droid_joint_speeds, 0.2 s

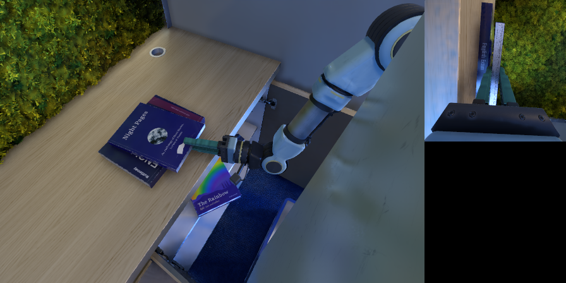R joints 27 25 48 142 0 -68 71, 701 31 448, 95 32 -2, 2 1 100, 16. Torso joints 421. Camera 415 301 1028, 33 -45 -83, -85 -53 -5

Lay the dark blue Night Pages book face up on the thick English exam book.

[-0.06, 0.09, -0.03, 0.01, 0.03, -0.12, -0.06, 1.00, 0.000]
